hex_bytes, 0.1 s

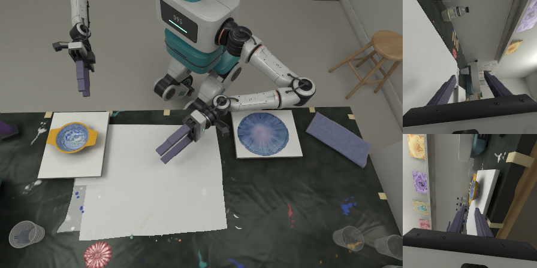R -379 715 492, 21 13 -97, -3 99 13, 30. L -69 677 237, -71 7 -70, -5 -100 -5, 85. Camera 809, 7 90 42, 100 -7 0

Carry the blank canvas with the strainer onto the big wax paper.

8B68407FF800800800C4A6F27F2871800800800555
